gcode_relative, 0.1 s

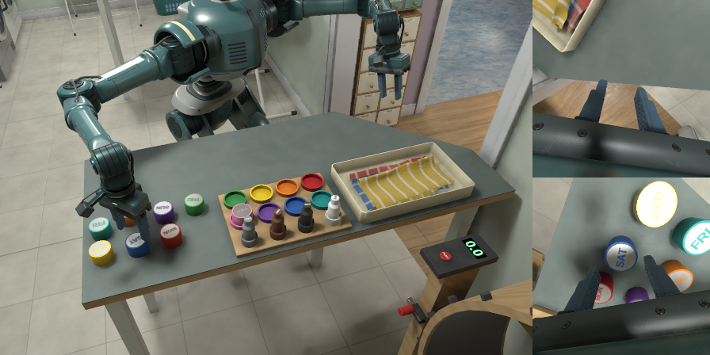R 328 -637 76, -1 -1 -100, -97 -23 1, 61. L 544 159 144, 24 -1 -97, -97 5 -25, 39. Base. Camera 1006 -916 822, -50 55 -67, 75 66 -2

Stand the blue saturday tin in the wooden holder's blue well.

T1 G91 G1 X0.0 Y-0.1 Z-5.8 A0.5 B-0.1 C0.0 S61.0
